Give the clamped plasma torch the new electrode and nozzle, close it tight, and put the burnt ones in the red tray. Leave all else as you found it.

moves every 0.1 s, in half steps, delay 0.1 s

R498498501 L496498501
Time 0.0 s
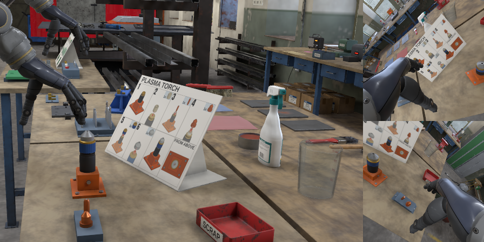C515 R429562497500600500593500537096t515488623i521606624m504606625r487607622l472604602e373559434 L410538604500600500407500463096t515512623i521394624m504394625r487393622l472396602e331524638

B500497501
B501490505
L499500498 B503480510
B505469515
B506460519
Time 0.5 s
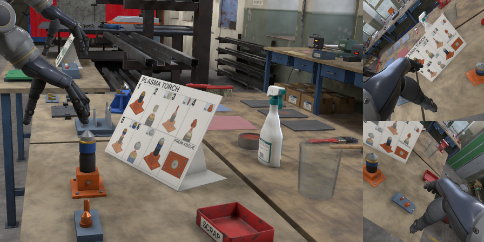C515 R432562496500600500592500539096t515488623i521606624m504606625r487607622l472604602e377559432 L410538603500600500408500461096t515512623i521394624m504394625r487393622l472396602e331524635

B507453523
B508447526
B509443528
B509441529
B509440530
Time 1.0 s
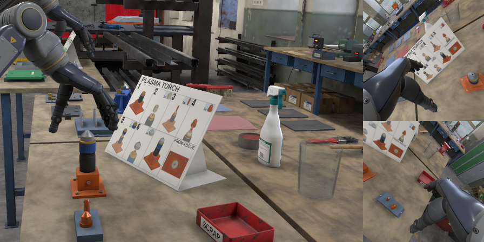C515 R452562484500600500588500548096t515488623i521606624m504606625r487607622l472604602e405559415 L419538588500600500413500451096t515512623i521394624m504394625r487393622l472396602e337524612

B510440530
B509443528
B508447525
R495498502 B507453523
B506461520
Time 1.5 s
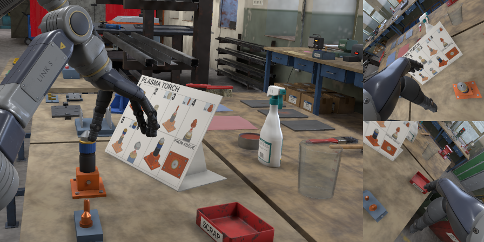C515 R470563476499600500583500556096t515488623i521606624m504606625r487607622l472604602e427559404 L428538576500600500418500443096t515512623i521394624m504394625r487393622l472396602e343524594

B504470515
B503480510
B501490505
hold
hold
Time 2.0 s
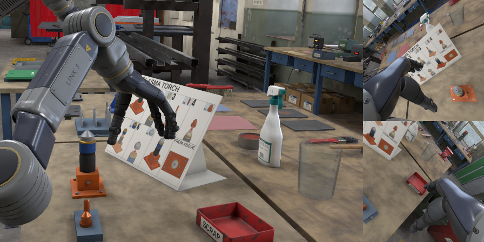C515 R478563474499600500580500560096t515488623i521606624m504606625r487607622l472604602e441559399 L432538572500600500420500440096t515512623i521394624m504394625r487393622l472396602e346524585

hold
hold
hold
hold
hold
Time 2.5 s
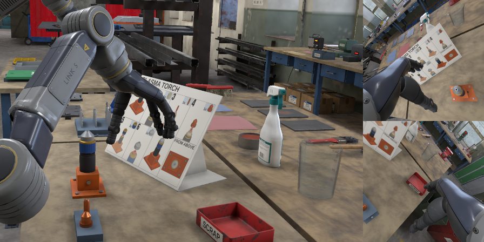C515 R478563474500600500580500560096t515488623i521606624m504606625r487607622l472604602e440559399 L432538572500600500420500440096t515512623i521394624m504394625r487393622l472396602e347524585

hold
hold
hold
Li501500500r500511501l500502501
Li502500500m501500500r500542494l502524507
